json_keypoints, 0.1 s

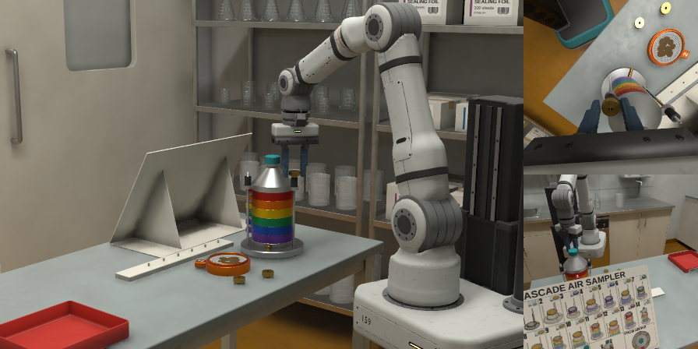R 74 -471 217, 1 0 -100, 95 -32 1, 33. Base. Camera 1144 1181 621, -50 -84 -20, -86 51 0
{"arm": {"points": [73.1, -470.2, 337.2, 48.6, -461.9, 217.1, 98.9, -479.2, 217.4]}, "base": [0.0, 0.0, 0.000]}

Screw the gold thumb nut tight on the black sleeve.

{"arm": {"points": [73.0, -470.3, 337.0, 56.0, -466.7, 216.9, 91.4, -474.5, 217.2]}, "base": [-0.1, 0.0, 0.000]}
